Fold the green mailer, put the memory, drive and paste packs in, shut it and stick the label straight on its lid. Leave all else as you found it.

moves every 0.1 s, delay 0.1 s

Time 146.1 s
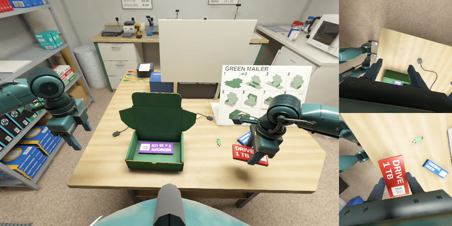C543 R566615318501600505523495597056e625549275 L427602324500600500500500600069e376552270 E500543

R445494509505494499500
R444495509505495500500e464503541
R445495509505495500500e460500539
R445495508504494500500
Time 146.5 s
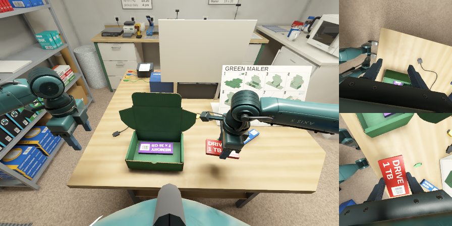C543 R544613322502599511515489598056e613551289 L427602324500600500500500600069e376552270 E500543

R445496509504494500500
R445496509505495500500
R445497509504496500500
R445499509
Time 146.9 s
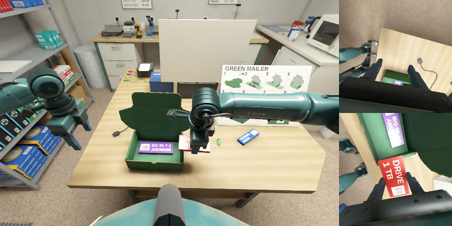C543 R520611325501598518507482598056e593552303 L427602324500600500500500600069e376552270 E500543

R446504510
R449511511
R456523512
R466536513
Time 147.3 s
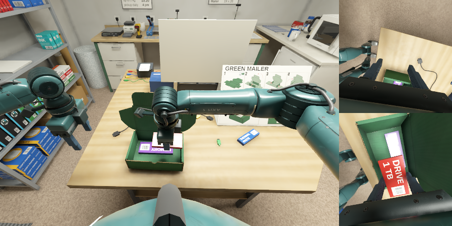C543 R494614330501598519505481598056e566555311 L427602324500600500500500600069e376552270 E500543

R482547513
R495550511
R501537508
R502520504500500501516
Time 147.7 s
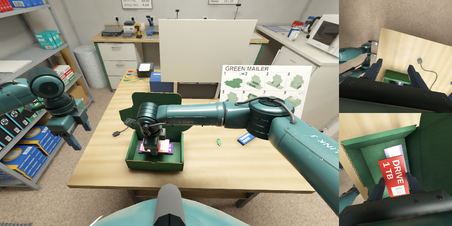C543 R486631335501598519505481598056e559563309 L427602324500600500500500600069e376552270 E500543

R502508501500500500500
hold
hold
hold
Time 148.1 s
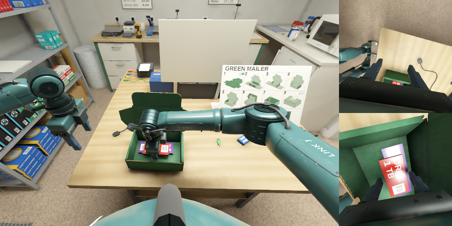C543 R487636336501598519505481598072e558565309 L427602324500600500500500600069e376552270 E500543

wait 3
R500499500
R500491498
R500479496
R499462493
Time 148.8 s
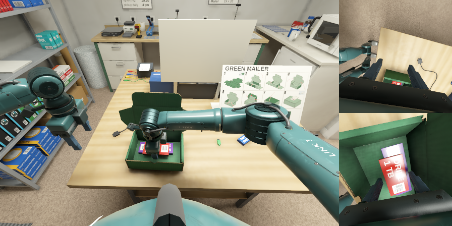C543 R487634336501598519505481598072e558565309 L427602324500600500500500600069e376552270 E500543

R502451490
R514451487
R528459485
R542473484499499500500
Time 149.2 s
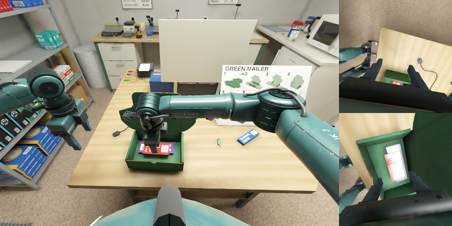C543 R489615331501598520505480598072e564555311 L428602324500600500500500600069e376552270 E500543

R552485485499497500500
R557491488498494500500
R558495492496491500500
R558498496496489499500
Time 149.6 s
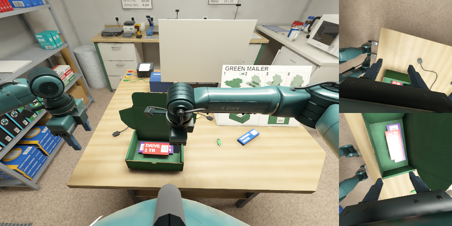C543 R513606325499598518498482598072e592550304 L427602324500600500500500600069e376552270 E500543

R558500499496489499500
R558500501496490499500
R558501503496490499500
R557502508497490499500e535492466
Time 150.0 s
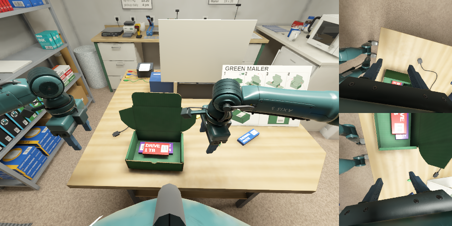C543 R539606325498599512482487598072e613548290 L427602324500600500500500600069e376552270 E500543

R556504513497489499504
R554506519497489499500
R551508524497490499500
R548509530497490498500
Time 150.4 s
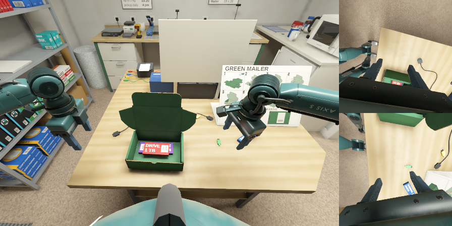C543 R560608330497600508469492595076e621547280 L427602324500600500500500600069e376552270 E500543

R546510533497489498500
R544511534497489498500
R544512535497489498500
R544511536498492498500
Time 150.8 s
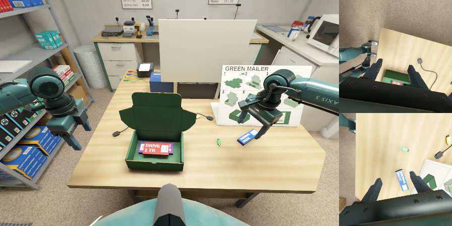C543 R583613346498600502452498588076e621548281 L427602324500600500500500600069e376552270 E500543

R541510534499494499500
R525506521
R508502507501499499500
R499500501
